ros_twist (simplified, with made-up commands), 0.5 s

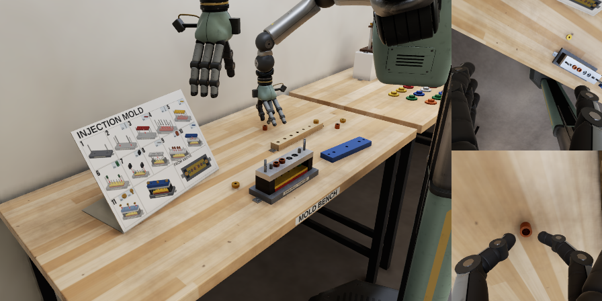R 534 -320 50, -4 4 -100, -76 65 6, 29, tips 0 -24 145, 23 103 129, 0 23 147, -23 103 129. L 439 348 413, 0 0 -100, 0 -100 0, 126, tips 0 76 145, 23 -74 147, 0 -74 147, -23 -74 147. Base. Camera 92 1113 655, 36 -82 -45, -92 -38 -4

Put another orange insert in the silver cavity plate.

right_twist: {linear: {x: 0.000, y: 0.001, z: -0.004}, angular: {x: 0.00, y: 0.00, z: 0.00}}
right_gripper: {position: 0.030}
right_thumb: {thumb_x: 0.000, thumb_y: 0.000, thumb_z: 0.000}
right_index: {index_x: 0.000, index_y: 0.000, index_z: 0.000}
right_middle: {middle_x: 0.000, middle_y: 0.000, middle_z: 0.000}
right_ring: {ring_x: 0.000, ring_y: 0.000, ring_z: 0.000}
left_twist: {linear: {x: -0.001, y: 0.001, z: 0.000}, angular: {x: 0.00, y: 0.00, z: 0.00}}
left_gripper: {position: 0.126}
left_thumb: {thumb_x: 0.000, thumb_y: 0.000, thumb_z: 0.000}
left_index: {index_x: 0.000, index_y: 0.000, index_z: 0.000}
left_middle: {middle_x: 0.000, middle_y: 0.000, middle_z: 0.000}
left_ring: {ring_x: 0.000, ring_y: 0.000, ring_z: 0.000}
cmd_vel: {linear: {x: 0.000, y: 0.000}, angular: {z: 0.000}}
